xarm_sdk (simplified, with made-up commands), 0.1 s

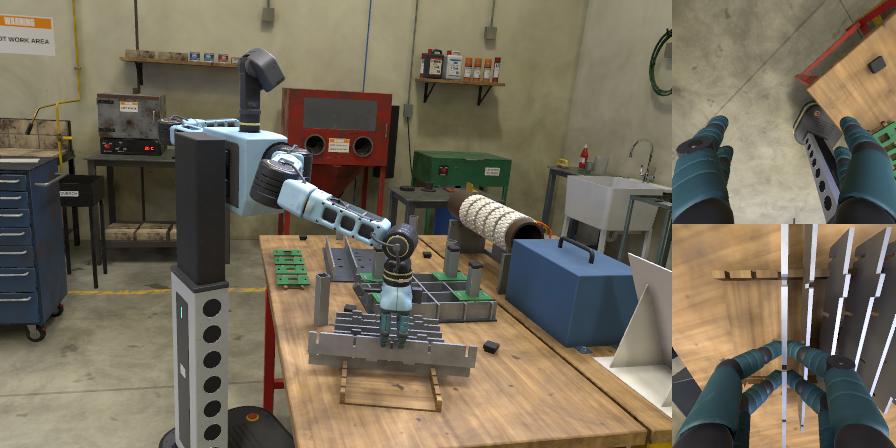R 60 -698 101, 1 0 -100, 62 79 0, 0, tips 19 -7 129, 19 8 130, -19 7 130, -19 -7 130. L 271 506 234, 0 0 -100, 41 -91 0, 112, tips 19 66 131, 19 -66 131, -19 -66 131, -19 66 131. Base. Camera -640 -1457 619, 56 79 -25, 82 -56 6
right.set_servo_cartesian([60.0, -698.3, 100.9, 179.8, 0.4, 141.9])
right.set_gripper_position(0)
right.move_thumb(18.7, -6.7, 129.5)
right.move_index(18.6, 7.6, 129.7)
right.move_middle(-18.6, 7.2, 130.1)
right.move_ring(-18.6, -7.1, 130.2)
left.set_servo_cartesian([271.0, 505.5, 233.8, -179.8, -0.1, 24.0])
left.set_gripper_position(850)
left.move_thumb(18.6, 66.1, 131.1)
left.move_index(18.6, -66.1, 131.0)
left.move_middle(-18.6, -66.1, 131.0)
left.move_ring(-18.6, 66.1, 131.0)
base.move(0.0, 0.0, 0.0)

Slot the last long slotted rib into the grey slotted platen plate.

right.set_servo_cartesian([81.9, -665.5, 157.5, 179.8, 0.3, 138.0])
right.move_thumb(18.7, 17.1, 113.7)
right.move_index(18.6, -28.8, 101.4)
right.move_middle(-18.6, -28.7, 102.2)
right.move_ring(-18.6, 29.8, 101.3)
left.set_servo_cartesian([270.8, 506.7, 233.2, -179.9, 0.0, 24.0])
base.move(0.0, 0.2, 0.0)
